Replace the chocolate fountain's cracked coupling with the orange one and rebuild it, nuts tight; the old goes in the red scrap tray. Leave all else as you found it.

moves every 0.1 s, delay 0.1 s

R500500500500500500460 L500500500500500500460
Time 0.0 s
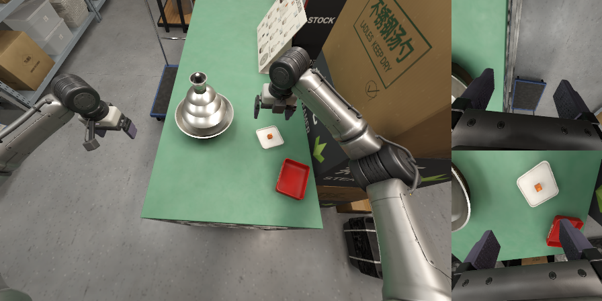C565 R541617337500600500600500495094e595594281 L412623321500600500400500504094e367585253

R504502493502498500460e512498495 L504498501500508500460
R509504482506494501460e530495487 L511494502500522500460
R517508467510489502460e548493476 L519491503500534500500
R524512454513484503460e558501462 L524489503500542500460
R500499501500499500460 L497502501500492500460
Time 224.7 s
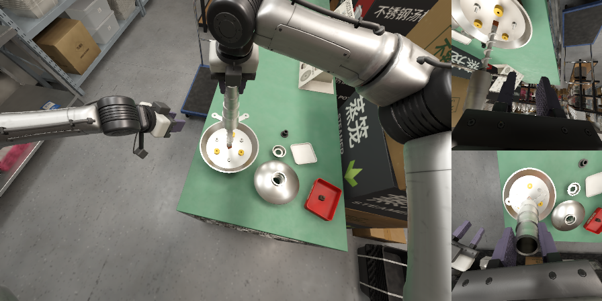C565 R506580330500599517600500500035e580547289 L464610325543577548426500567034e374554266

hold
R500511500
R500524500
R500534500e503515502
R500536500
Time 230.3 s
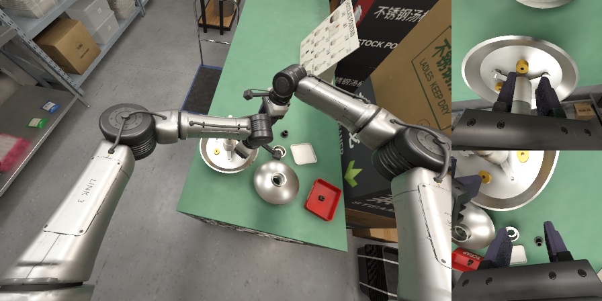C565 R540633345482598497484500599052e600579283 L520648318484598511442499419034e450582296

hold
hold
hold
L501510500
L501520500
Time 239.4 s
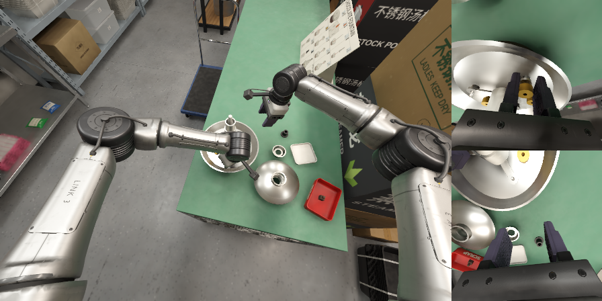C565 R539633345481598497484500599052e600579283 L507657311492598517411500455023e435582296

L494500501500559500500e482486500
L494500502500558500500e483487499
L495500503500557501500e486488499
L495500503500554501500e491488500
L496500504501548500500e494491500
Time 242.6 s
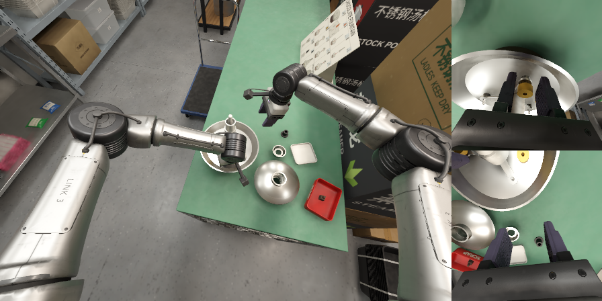C565 R539632345481598497484500599052e600579283 L507657311493598517407500464033e434581296

L503500503500453500500e511513498
L502500502500466500500
L501500501501484500500
L500500500
L500500500500500500500
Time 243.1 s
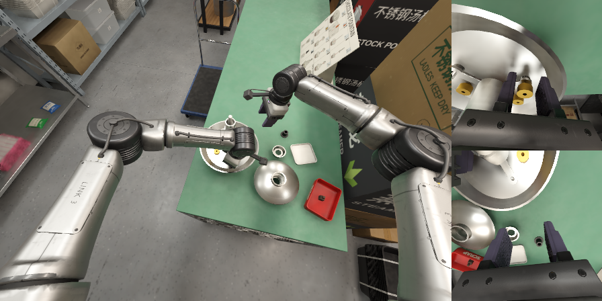C565 R539633345481598497484500599052e600579283 L508657312484598509452500412033e439586295

L500500500
hold
L500500500500500500467
hold
L500500500
hold
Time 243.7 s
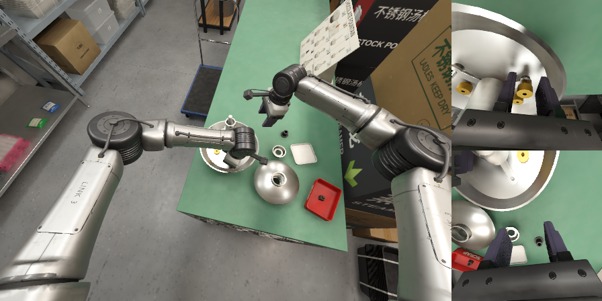C565 R539633345481598497484500599052e600579283 L508657312483598509453500412033e439586295

hold
hold
L499500499500506500500
L499500498500516500500
L498500497500530501500e495490502
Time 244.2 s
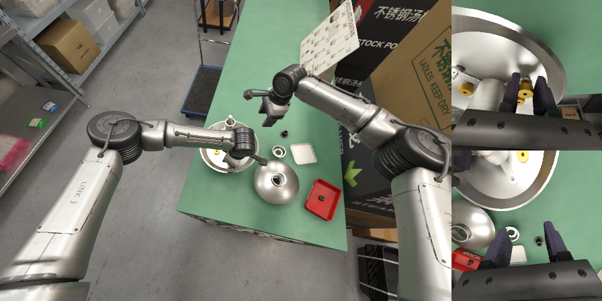C565 R539633345481598497484500599052e600579283 L508657312484598510447500415024e439586295

L496500497500543501500
R500500500 L495500497500552500500
L494500498500557500500e484486501
L494500499500559501500e484483501
L494500500500559501500e483485500
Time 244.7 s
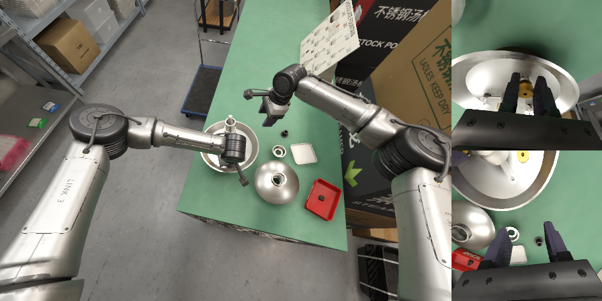C565 R539633345481598497484500599052e600579283 L506657311498598519401500486024e433581296

L494500501500558500500e483488499
L494500502500557501500e485488499
L495500503500553501500e491488500
L496500503500547500500e494490500
L497500502500534500500
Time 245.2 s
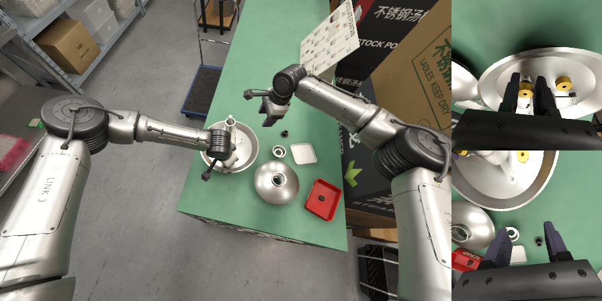C565 R539632345481598497484500599052e600579283 L504657312515598512436501577024e425574295

L498500501501517501500
hold
L499500499500500500500
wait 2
L499500499500499501510
L499500499500499501509
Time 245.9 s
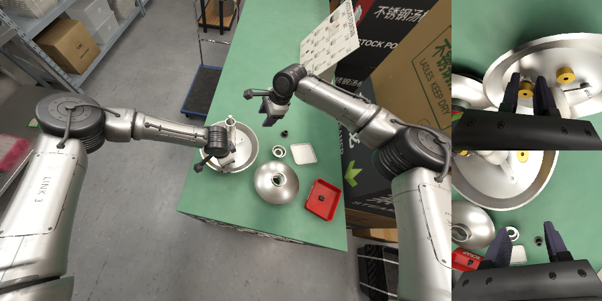C565 R540632345481598497484500599052e600579283 L503657312518598509456500590024e424573295

hold
hold
hold
hold
L501500500500494500500
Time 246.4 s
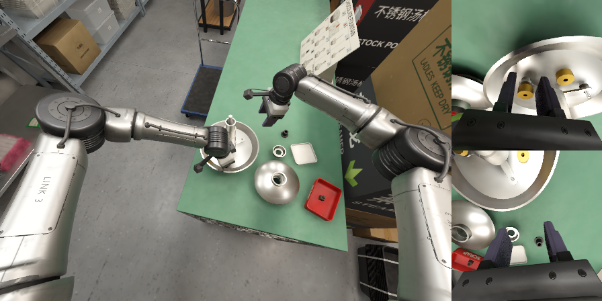C565 R539633345481598497484500599052e600579283 L503657312517598509455500589033e425572295

L501500499500484500500
L502500498500470500500
L503500497500457500500e508505501
L504500497500448500500
L505500497500443500500
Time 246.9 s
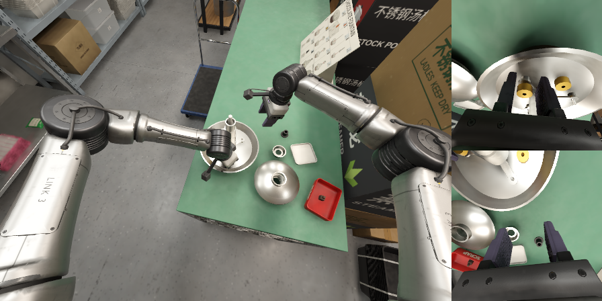C565 R539633345481598497484500599052e600579283 L504657311512598514423500564033e426574296

L506500499500441500500e515515500
L506500500500440500500e517513500
L506500502501441500500e518512500
L505501501501442500500e518512500
L504500502500446500500e515512499
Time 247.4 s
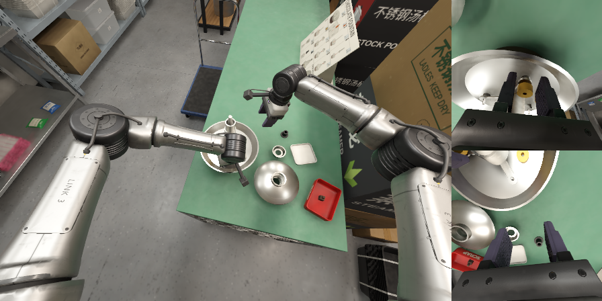C565 R539633345481598497484500599052e600579283 L507657311493598518407500464033e434581296

L503500503500453500500e511512498
L502500503500466500500
L501500501500484500500
L500500500
hold
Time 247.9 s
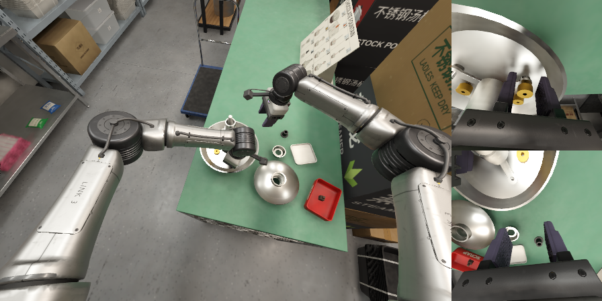C565 R540633345481598497484500599052e600579283 L508657312483598509453500412033e439586295

hold
hold
L500500500500500500467
hold
hold
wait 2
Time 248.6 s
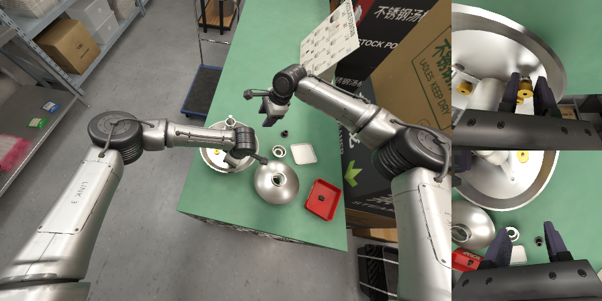C565 R539633345481598497484500599052e600579283 L508657312483598509453500412024e439586295

hold
L500500499500502500500
L499500498500511500500
L499500498500523500500e495494501
L497500497500537500500
L496500497500548500500e488487502
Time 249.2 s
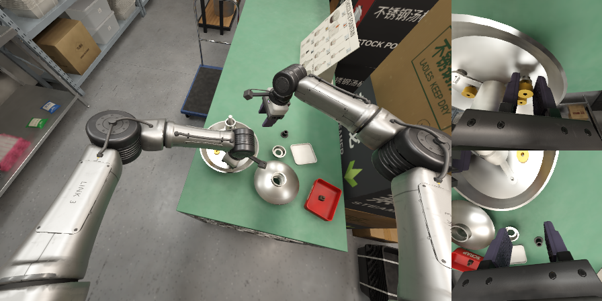C565 R539633345481598497484500599052e600579283 L508657312485598512439500421024e438585295

L495500497500554500500e486484502
L494500498500557500500e483485501
L494500499500559500500e482486500
L494500500500559500500e481488499
L494500501500558500500e484488499
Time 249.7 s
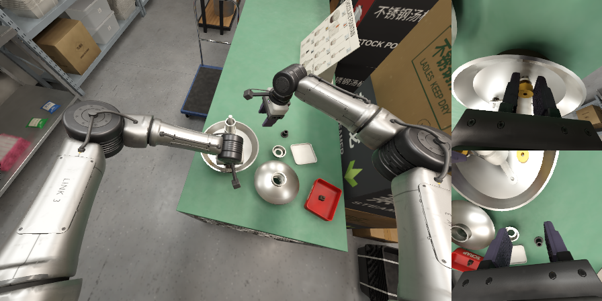C565 R539633345481598497484500599052e600579283 L506657311502598519400500507024e431578296

L495500502500556500500e486488499
L496500503500550500500e490490499
L496500502500542500500e496492500
L498500501500525500500e497495500
hold
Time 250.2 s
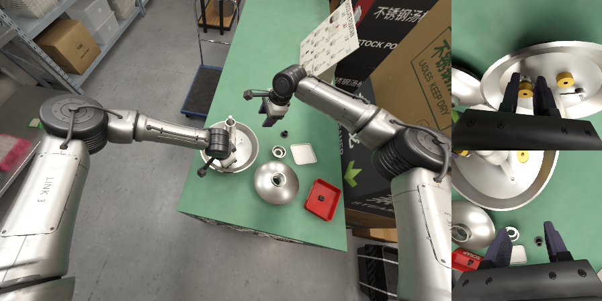C565 R540633345481598497484500599052e600579283 L504658312517598510448500586024e425573295

hold
L499500499
L499500499500500501510
hold
hold
hold
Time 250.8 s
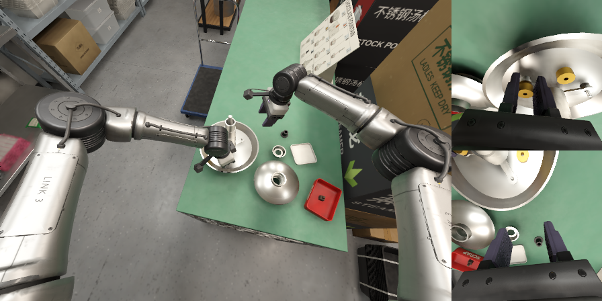C565 R540632345481598497484500599052e600579283 L503657312517598509456500590024e425572295

hold
hold
L500500500500498500500
L501500499500489500500
L501500498500477500500
L503500498500463500500
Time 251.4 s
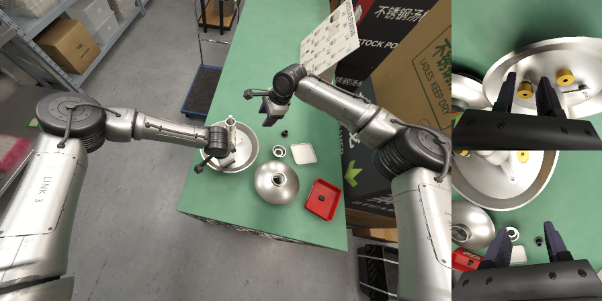C565 R539633345481598497484500599052e600579283 L503657312516598510450500586034e425572295

L504500498500452500500
L505500497500446500500e513510501
L506500498500442500500e516511501
L506500500500440500500e518511501
L506500500501440500500e518514500
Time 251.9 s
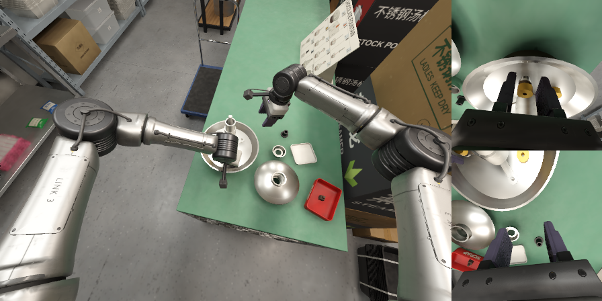C565 R539633345481598497484500599052e600579283 L505657311503598518402500518034e430577296

L505500501501442500500e516514499
L504501502500444500500e515512499
L504500503500450500500
L503500503500458500500
L502500502500475500500
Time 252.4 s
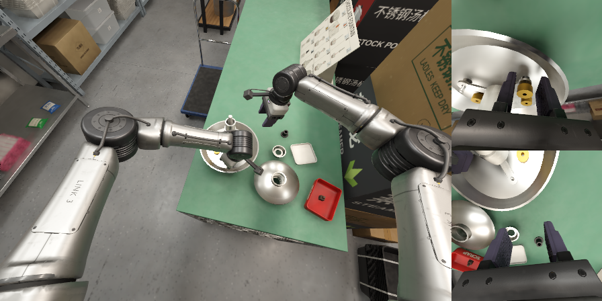C565 R539633345481598497484500599052e600579283 L508657312486598512434500425034e438584296

L500500501500490500500
hold
hold
L500500500500501500466
hold
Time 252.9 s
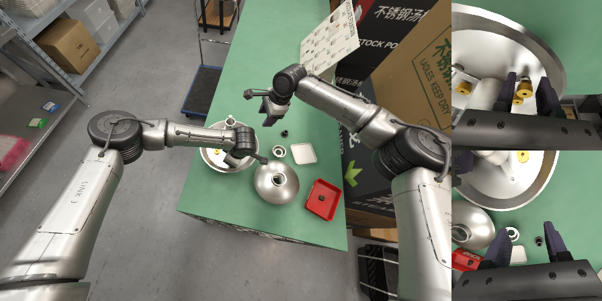C565 R539633345481598497484500599052e600579283 L508657312483598509453500412034e440586295

hold
hold
hold
hold
L500500499500502500500
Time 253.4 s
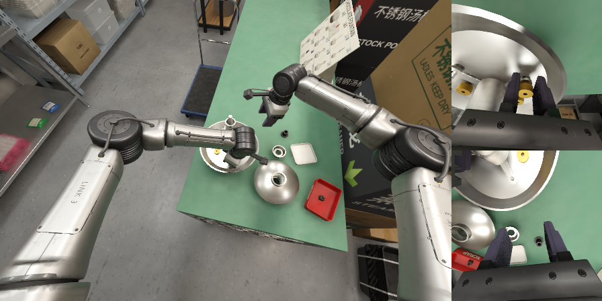C565 R539633345481598497484500599052e600579283 L508657312483598509452500412023e440586295

L499500499500511500500
L498500498500523500500
L497500497500536500500e492488502
L496500497500547500500
L495500498500555500500
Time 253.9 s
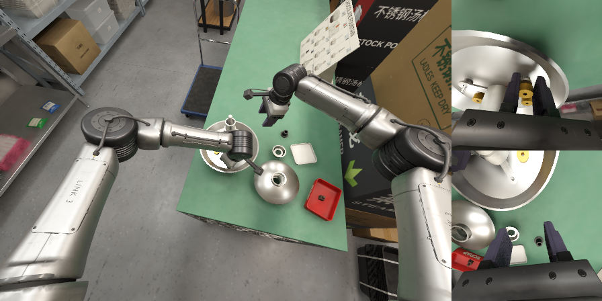C565 R539633345481598497484500599052e600579283 L508657311488598515421500438022e438584296

L494500499500558500500e484486501
L494500500500559500500e482485500
L494500501500559500500e484485500
L494500502501558500500e485488499
L495500503501556500500e487489499
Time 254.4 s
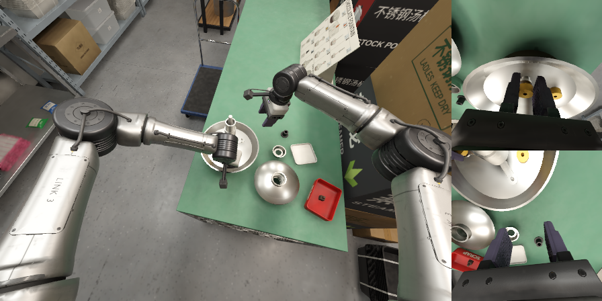C565 R539633345481598497484500599052e600578283 L505657311508598517408501539022e429576296

L496500503500550501500e491490499
L497500503500542501500e496493500
L498500502501525500500
hold
hold
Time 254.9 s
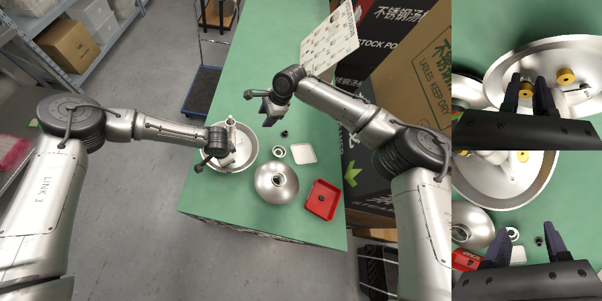C565 R539633345481598497484500599052e600579283 L503657312518598509455500589022e425573295

hold
L499500500500500501511
hold
hold
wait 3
L501500500500498500500
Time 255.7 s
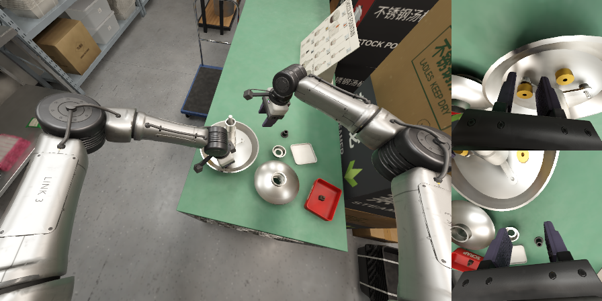C565 R539633345481598497484500599052e600579283 L503657312517598509455500589033e425573295

L501500499500489500500
L502500498500478500500
L503500497500463500500e507504501
L504500497500452500500
L505500497500445500500
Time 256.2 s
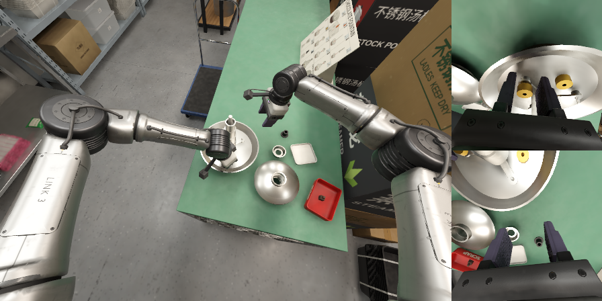C565 R539633345481598497484500599052e600579283 L504657312513598514430500571033e426574296

L505500497500442500500e515511501
L506500499500441500500e518510501
L506500501500440499500e518513500
L505501502500441500500e516515499
L504501502500444500500e516514499
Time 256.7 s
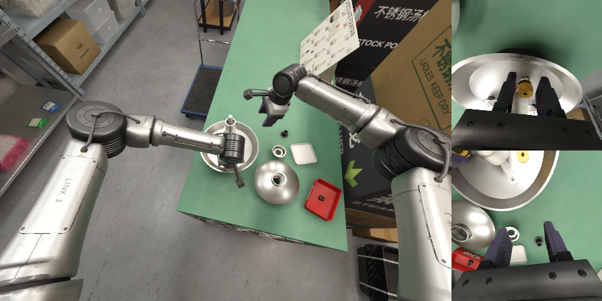C565 R539633345481598497484500599052e600579283 L507657311495598518403500475033e434580296

L504500502501450500500e514511499
L503499503501458500500
L502500502500475500500
L500501501500491500500
hold
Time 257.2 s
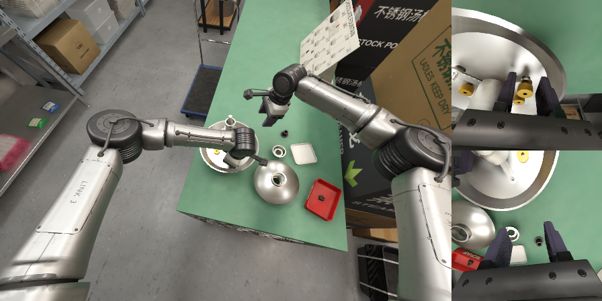C565 R540633345481598497484500599052e600579283 L508657312483598509451500413033e440585295

hold
L500499500
hold
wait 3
L501499500500500500467
hold
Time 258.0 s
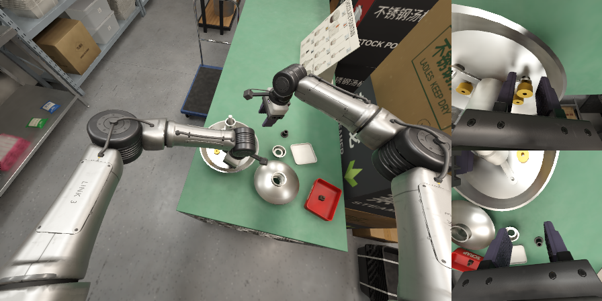C565 R539633345481598497484500599052e600579283 L508657312483598510452500412033e440585295

L500500500
hold
hold
L500500500
L500500500500506500500
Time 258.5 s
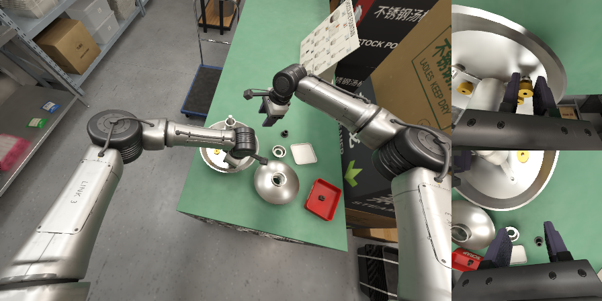C565 R539633345481598497484500599052e600579283 L508657312483598510452500412023e440585295

L499500499500516500500
L498500498500530500500
L497500498500542500500e491488502
L496500498500551500500
L495500498500557500500
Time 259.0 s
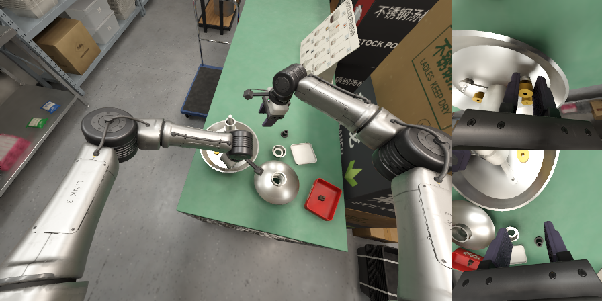C565 R539633345481598497484500599052e600579283 L508657311488598515421500438023e437583296

L494500500500559501500e482487500
L494500501500559501500e483485500
L494500502500559501500e486485500
L495500503500557500500e488486500
L496500503500553500500
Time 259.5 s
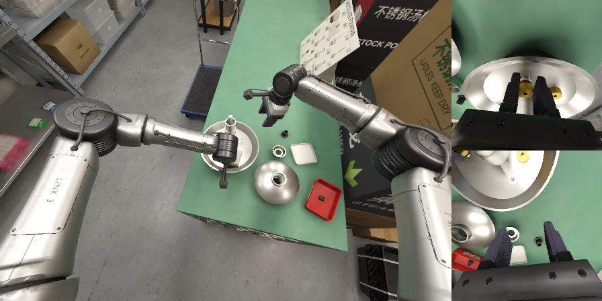C565 R539633345481598497484500599052e600579283 L505657311508598518408500539023e428576296

L496500503500547500500
L498500503500534501500
L499500501500516501500
L500500500500504500500
L500500500
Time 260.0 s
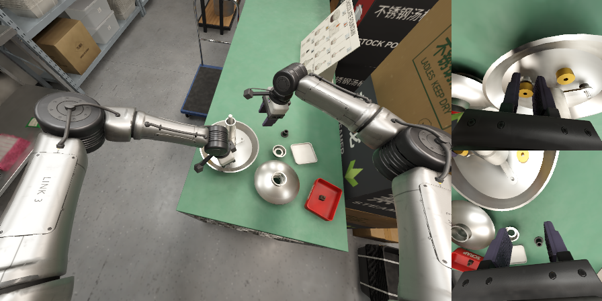C565 R539632345481598497484500599052e600578283 L503656312517598508455500589022e425572295

hold
L500500500500500500511
hold
hold
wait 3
L500500500500494500500
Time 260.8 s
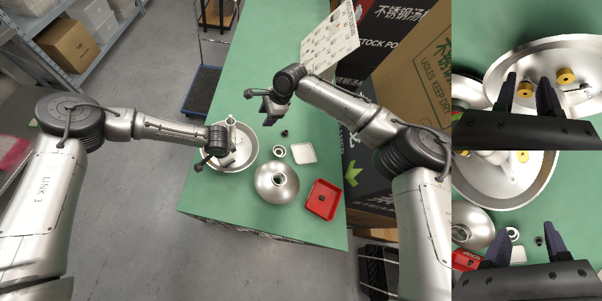C565 R539632345481598497484500599052e600578283 L503656312517598508455500589033e425572295

L501500499500484500500
L502500497500471500500e506500501
L503500497500457500500
L504500498500448500500
L505501497500443500500
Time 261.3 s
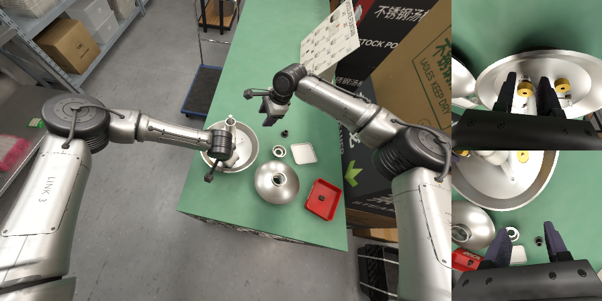C565 R539632345481598497484500599052e600579283 L504657311511598515418500557033e426573296

L506500498500441500500e517511501
L506500500500440500500e521510501
L505500502500441500500
L505500502500442500500
L504500502500446500500e515513499
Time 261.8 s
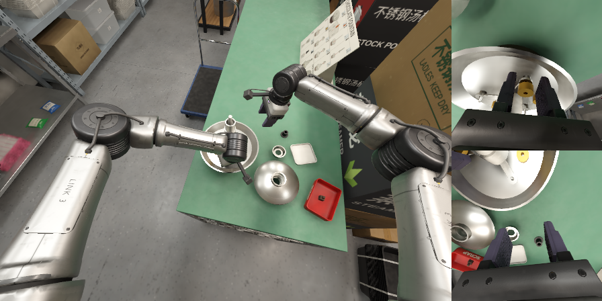C565 R540633345481598497484500599052e600579283 L507657311492598517411500455033e434581296

L504500502500453500500e513509499
L502500502500466500500
L501500501500484500500
hold
hold
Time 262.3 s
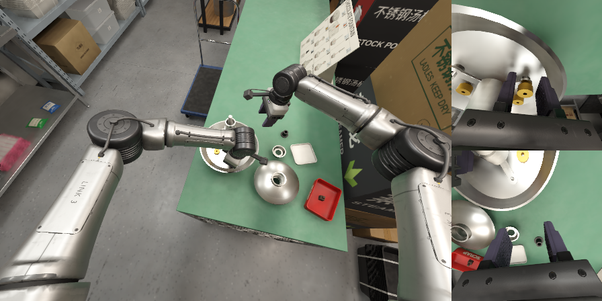C565 R539633345481598497484500599052e600579283 L508657312484598509453500412033e440585295

hold
L500500500500500500467
hold
hold
hold
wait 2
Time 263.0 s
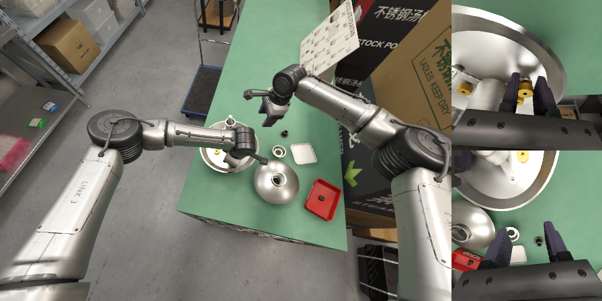C565 R539633345481598497484500599052e600579283 L508657312484598509452500412024e440585295

L499500500500506500500
L499500499500516500500
L498500498500530500500
L497500498500543500500e491488502
L495500498501552500500
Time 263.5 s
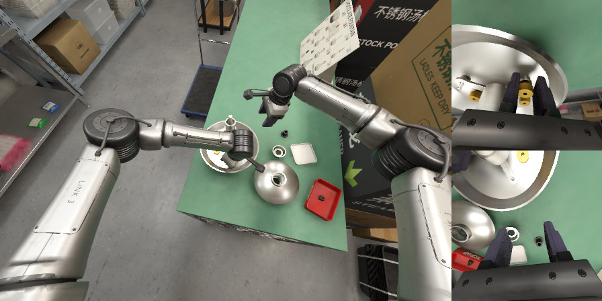C565 R539633345481598497484500599052e600579283 L508657311487598514427500431023e438584296

L495500499501556500500
L494500500500559500500e482487500
L494500501500560500500e483485500
L494500502500558501500e485484500
L495500503500557501500e488486500
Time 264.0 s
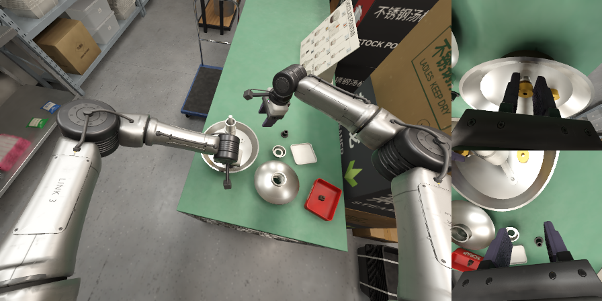C565 R539633345481598497484500599052e600579283 L505657311506598518404500529023e430577296

L496500504500553500500e489490499
L497500504500547500500e492494499
L498500503501534500500e498495500
L499500502501516500500
hold
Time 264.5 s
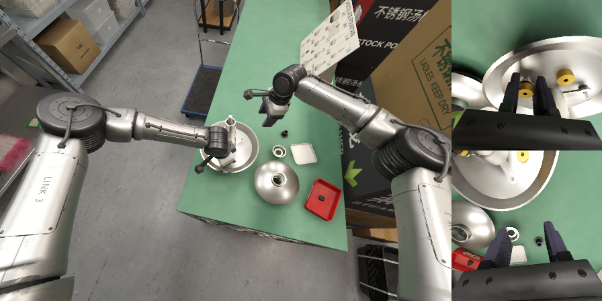C565 R539633345481598497484500599052e600579283 L503657312517598509455500589023e425572295

hold
L500500500
hold
L500500500500500500510
hold
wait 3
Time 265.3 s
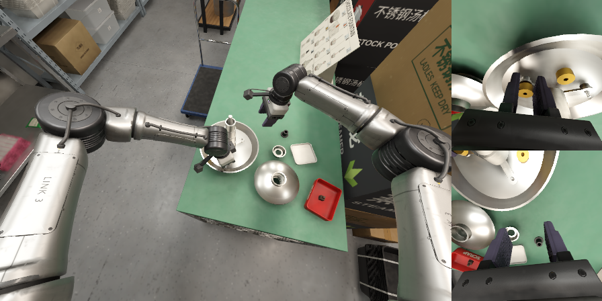C565 R539633345481598497484500599052e600579283 L503657312517598508455500589028e425572295

hold
L500500500500494500500
L501500499500484500500
L502500498500471501500
L504500497500457500500
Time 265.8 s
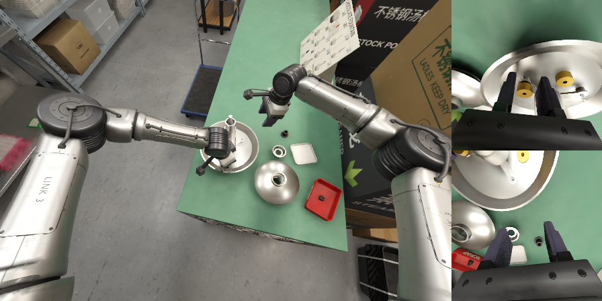C565 R539633345481598497484500599052e600579283 L503657312516598511442500581033e425573295

L505500497500448500500e511508501
L505501497500443500500e514510501
L506500499500441500500e517511501
L506500500500440500500e517514500
L505500501501441500500e517512500
